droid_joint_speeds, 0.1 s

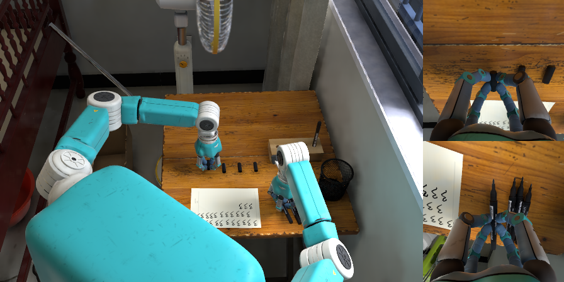R joints 63 9 -40 68 45 -104 132, 519 -40 695, -1 0 -100, 18 -98 0, 11, tips 0 -12 121, 13 0 121, 0 12 121, -12 0 121. L joints 65 50 -63 94 74 -86 -129, 500 230 694, 1 0 -100, 100 -7 1, 12, tips 0 13 122, 13 0 122, 0 -13 122, -13 0 121. Torso joints 296. Base. Camera -204 -346 1773, 53 43 -73, 62 -78 0

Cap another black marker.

[0.01, -0.01, 0.35, 0.06, 0.38, -0.07, -0.20, 1.00, 0.000, 0.000, 0.000, 0.000, 0.000, 0.000, 0.000, 0.000, 0.000, 0.000, 0.000, 0.000, -0.05, 0.26, 0.18, 0.68, -0.36, 0.34, 0.24, 1.00, 0.000, 0.000, 0.000, 0.000, 0.000, 0.000, 0.000, 0.000, 0.000, 0.000, 0.000, 0.000, 0.000, 0.000, 0.000, 0.00]
